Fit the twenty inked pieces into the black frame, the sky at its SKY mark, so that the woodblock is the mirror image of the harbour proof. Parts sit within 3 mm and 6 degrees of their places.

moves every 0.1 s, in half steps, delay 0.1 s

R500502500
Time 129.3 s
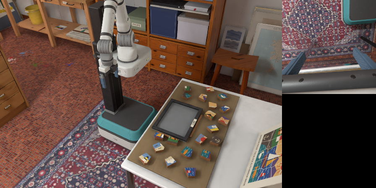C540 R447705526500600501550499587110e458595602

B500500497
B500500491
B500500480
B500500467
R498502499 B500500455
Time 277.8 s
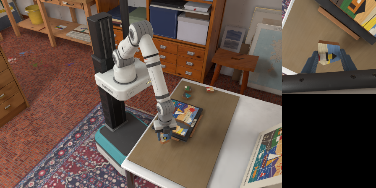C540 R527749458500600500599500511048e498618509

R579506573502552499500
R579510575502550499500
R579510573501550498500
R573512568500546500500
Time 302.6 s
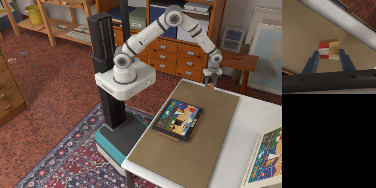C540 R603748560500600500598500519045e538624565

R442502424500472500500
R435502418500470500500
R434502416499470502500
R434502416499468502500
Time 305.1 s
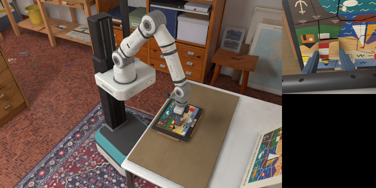C540 R547752490500600500545501589045e512615524

R500522500
R500520500
R500514500
R500510500
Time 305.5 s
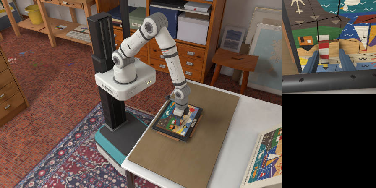C540 R548756490500600500545501589045e514618522

hold
hold
hold
R498502499500500500510
R500502500500500500508
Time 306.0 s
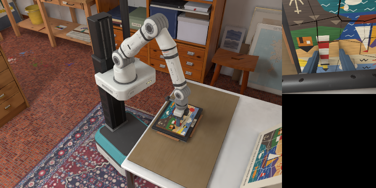C540 R547757490500600500545501589045e514618522

R500502500
hold
hold
hold
R497492503
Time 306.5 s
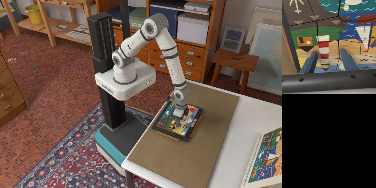C540 R547757490500600500545501589053e514618522

R494478509500500500540
R485456517500500500540
R479434523500500500540
R475416531500500500540
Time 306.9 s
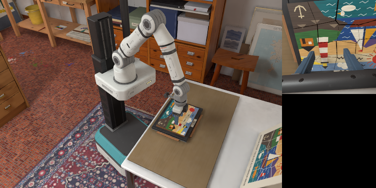C540 R545748493500600500545501589075e508611527

R472406534500500500535
R470402533
R470402533
R470402535
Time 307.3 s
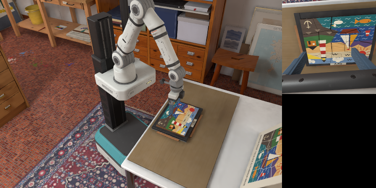C540 R539727500500600499545501589110e493599542

R472404536
R473412532
R478426527502502501500
R485448519
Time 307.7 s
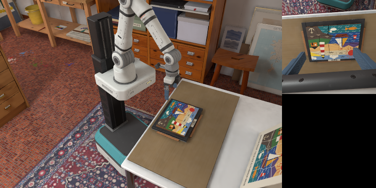C540 R533706507500600499546500589110e479592556

R491468512502500501500
hold
R500498500
hold
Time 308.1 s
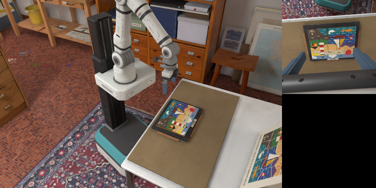C540 R532703508500600500545500589110e475591559

R500502500
hold
hold
hold
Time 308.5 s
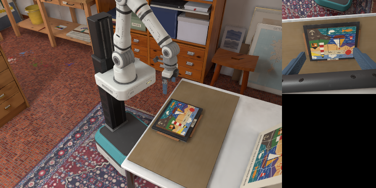C540 R532703508500600500545500589110e475591559

hold
hold
hold
hold
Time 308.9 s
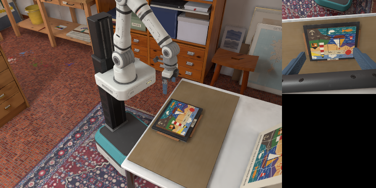C540 R532703508500600500545500589110e475591559

done
